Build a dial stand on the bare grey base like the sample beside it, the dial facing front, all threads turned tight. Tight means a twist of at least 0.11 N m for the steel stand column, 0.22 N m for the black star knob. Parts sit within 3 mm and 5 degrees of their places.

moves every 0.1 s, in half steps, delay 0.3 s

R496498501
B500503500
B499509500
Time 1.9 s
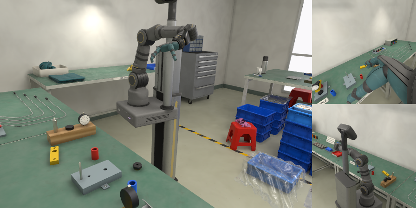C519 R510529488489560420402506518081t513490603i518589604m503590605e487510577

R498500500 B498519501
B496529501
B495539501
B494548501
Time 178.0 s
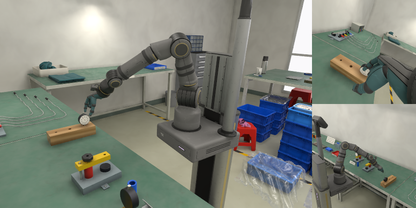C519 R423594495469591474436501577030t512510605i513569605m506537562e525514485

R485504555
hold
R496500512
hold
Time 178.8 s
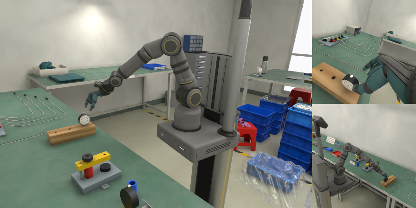C519 R418596515462587468436500577030t512510605i513569605m506537562e518514497

R478548483i500495500
R476552481t500504500i500495500
R478548483t500504500i500495500
R482538486t500504500
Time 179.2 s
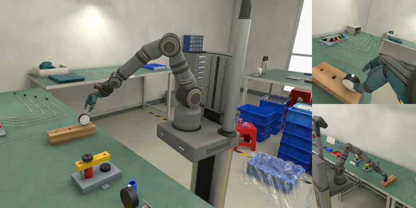C519 R417599514462587468436500577024t512514605i513565605m506537562e517515496

R489524491t501504499i501496499
Rt501514497i502487497m500500498
Rt500503500i500498500m499500501
Rt500508499i500493499m500500499
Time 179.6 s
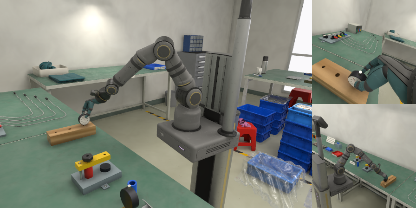C519 R413606511462587468436500577017t513518605i513560605m506537562e510518493

Rt500495501i499506501m500500501
Rt499494501i499506501m500500501
Rt500503500i500498500m500500501
R498500500t501512497i502488497m500500498
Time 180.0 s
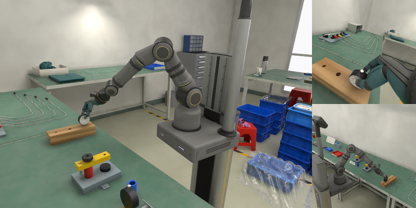C519 R413607511462587468436500577008t513524604i513554604m505537561e509519492

Rt501518495i502483495
Rt500501500i500501500m500500501
Rt500506499i500496499m500500501
Rt501512497i501490497m500500498
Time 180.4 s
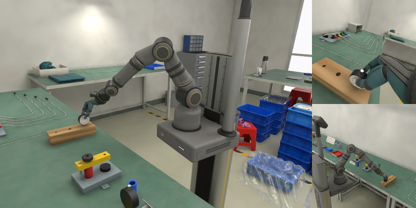C519 R413607511462587468436500577007t513525604i514553604m505537561e509519492

Rt502515495i502486496
hold
R500484500m500500497
R500456500i502486495
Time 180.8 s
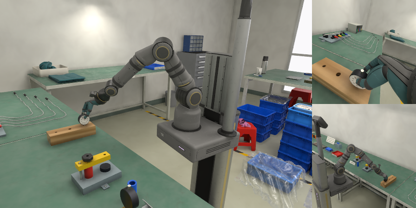C519 R413607511462587468436500577007t513526604i513554604m506537560e509519492

R502424496500496500500i502485495m500500497
R508400485500492500500
R516402468500482500500m500500498
R529424443500468500500
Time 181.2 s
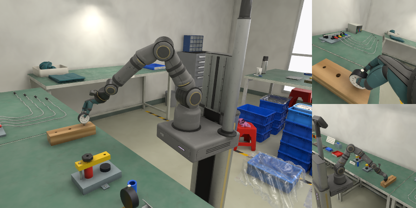C519 R413604511462587468436500577006t513527604i513554605m506537557e510519492

R538448426500456500500m500500498
R545464415500450500500
R548470409500446500500
R549472403500446500500m500501499
